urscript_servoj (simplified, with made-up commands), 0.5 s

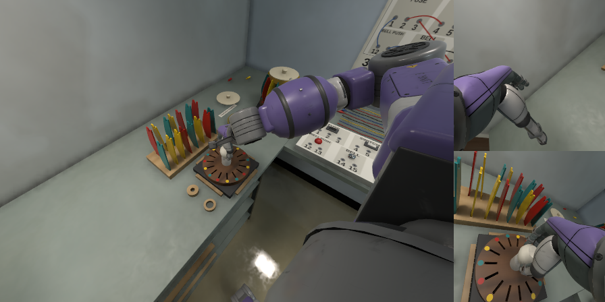R joints 95 76 -105 130 28 -69 96, 409 -300 104, 1 1 -100, 92 -39 0, 34, tips 15 21 124, 25 70 126, 7 71 125, -11 43 56. L joints 102 65 -46 119 76 -100 45, 448 270 412, 0 0 -100, -100 0 0, 96, tips 15 12 123, 21 -106 124, 4 -106 125, -13 -107 122. Torso joints 486. Base. Head -41 49. Camera 116 -51 553, 49 -42 -76, -65 -76 0
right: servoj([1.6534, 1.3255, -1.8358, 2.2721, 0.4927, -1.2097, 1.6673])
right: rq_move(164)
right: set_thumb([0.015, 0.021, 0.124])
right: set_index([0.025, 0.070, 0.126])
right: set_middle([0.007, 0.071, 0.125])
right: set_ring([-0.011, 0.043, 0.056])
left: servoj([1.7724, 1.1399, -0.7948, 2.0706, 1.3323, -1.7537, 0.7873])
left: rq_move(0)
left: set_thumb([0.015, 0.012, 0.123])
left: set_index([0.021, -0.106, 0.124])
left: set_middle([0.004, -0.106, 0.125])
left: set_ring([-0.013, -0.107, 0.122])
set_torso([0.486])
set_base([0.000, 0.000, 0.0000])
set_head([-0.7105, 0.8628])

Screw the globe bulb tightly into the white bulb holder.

right: servoj([1.6250, 1.1428, -1.7835, 2.2146, 0.6206, -1.5967, 2.1036])
right: rq_move(202)
right: set_thumb([0.020, 0.046, 0.117])
right: set_index([0.022, 0.055, 0.122])
right: set_middle([0.006, 0.058, 0.121])
left: servoj([1.7630, 1.1440, -0.7981, 2.0720, 1.3304, -1.7455, 0.7868])
set_torso([0.487])
set_base([0.000, 0.000, 0.0001])
